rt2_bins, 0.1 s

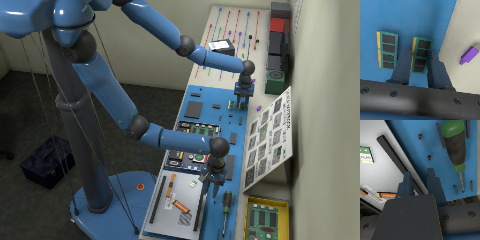R 551 -301 73, -8 -16 -98, 97 -24 -4, 26. L 631 314 29, 0 0 -100, 100 0 0, 30. Base. Camera 624 -1194 1259, -15 73 -67, 98 20 -1

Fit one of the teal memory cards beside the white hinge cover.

0 113 137 129 121 128 118 185 128 128 128 129 127 128 183 128 128 128
